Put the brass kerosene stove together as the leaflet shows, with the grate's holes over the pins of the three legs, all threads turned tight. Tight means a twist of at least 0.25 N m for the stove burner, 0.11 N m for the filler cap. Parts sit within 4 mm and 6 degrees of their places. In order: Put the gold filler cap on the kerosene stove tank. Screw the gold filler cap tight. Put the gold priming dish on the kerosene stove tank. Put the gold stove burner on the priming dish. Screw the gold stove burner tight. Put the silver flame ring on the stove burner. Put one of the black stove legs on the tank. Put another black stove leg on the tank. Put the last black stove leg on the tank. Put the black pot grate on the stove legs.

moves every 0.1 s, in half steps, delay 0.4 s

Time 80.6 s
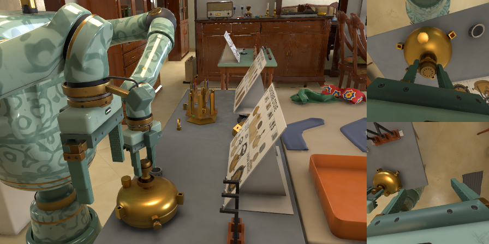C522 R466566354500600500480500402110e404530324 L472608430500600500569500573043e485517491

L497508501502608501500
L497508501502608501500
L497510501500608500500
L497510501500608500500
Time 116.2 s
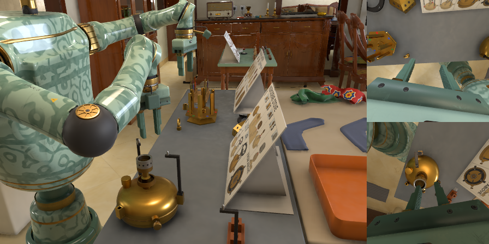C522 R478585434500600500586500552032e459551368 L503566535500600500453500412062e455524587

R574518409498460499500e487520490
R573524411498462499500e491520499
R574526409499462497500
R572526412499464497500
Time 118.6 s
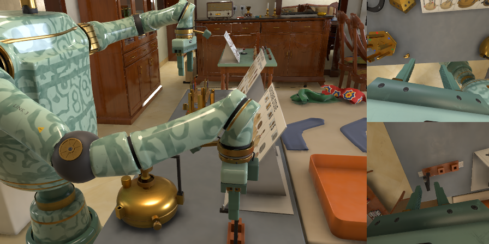C522 R524606379500600500521500598032e453563368 L503566535500600500453500412062e455524587

R497502501
hold
R500500500
R500500500500500500468
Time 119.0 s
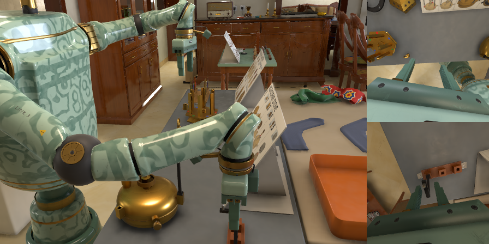C522 R524612379500600500521500598032e453565369 L503566535500600500453500412062e455524587

hold
hold
hold
hold
hold
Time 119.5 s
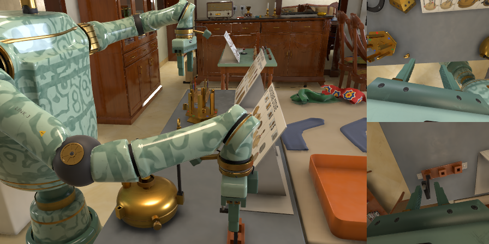C522 R524613379500600500521500598021e453565369 L503566535500600500453500412062e455524587

R498474499
R497450501
R492428502500504500500
R480422507500514500500
R455438513500542500500
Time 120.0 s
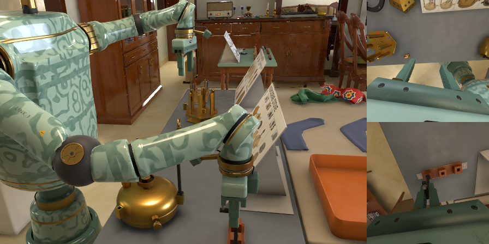C522 R524612379500600500521500598008e453565369 L503566535500600500453500412062e455524587

R432464521502568501500
R418482526503580502500
R414488529503584502500
R412488528502584504500
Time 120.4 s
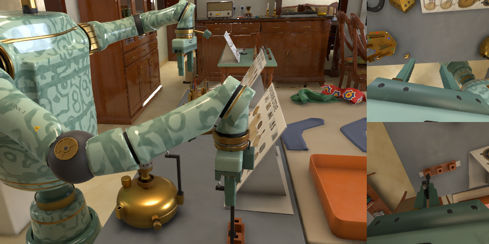C522 R521598380501600500529500596008e453561366 L503566535500600500453500412062e455524587

R415486527502584504500
R415486527502584501500
R415486527502584501500
R415486527503584502500e472468468
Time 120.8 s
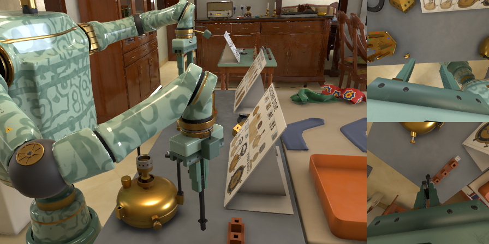C522 R504593386501600500577499564008e444558352 L503566535500600500453500412062e455524587

R419486527503580502500
R431488523501568503500
R448492518501552503500
R472496509502528501500
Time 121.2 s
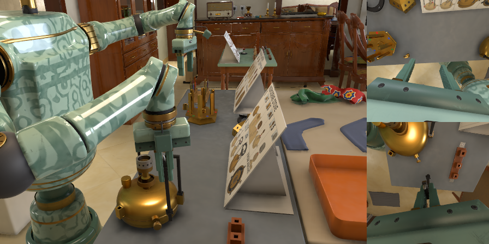C522 R486590391501600499600499507008e437550342 L503566535500600500453500412062e455524587

R489498503502510501500
hold
R500498500
hold
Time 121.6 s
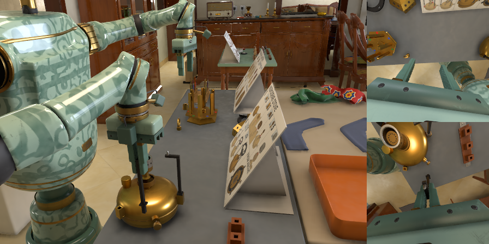C522 R473589396500600500593499463008e433544337 L503566535500600500453500412062e455524587

hold
B500503496
B501511485
B502523470
B504534457
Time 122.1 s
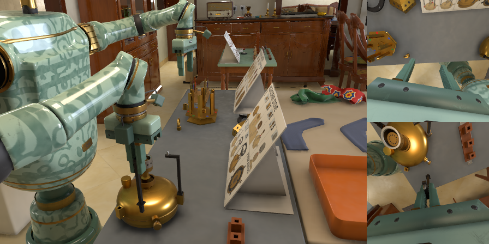C522 R472588396500600500592500461008e432544337 L503566535500600500453500412062e455524587

B505542446
B506547439
B506549437
B506547439
